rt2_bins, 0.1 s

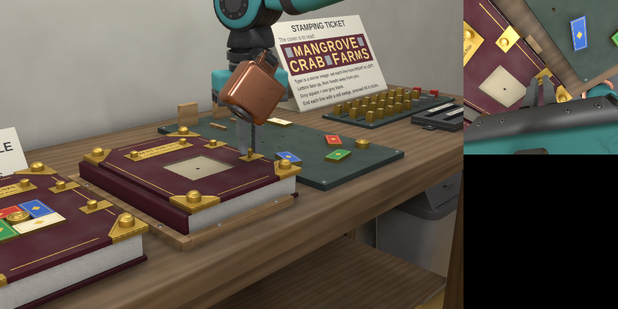R 632 134 56, 0 0 -100, -48 -88 0, 11. Base. Camera 78 704 315, 68 -65 -32, -69 -72 -1

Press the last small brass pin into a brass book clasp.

0 128 128 126 128 128 140 254 128 128 128
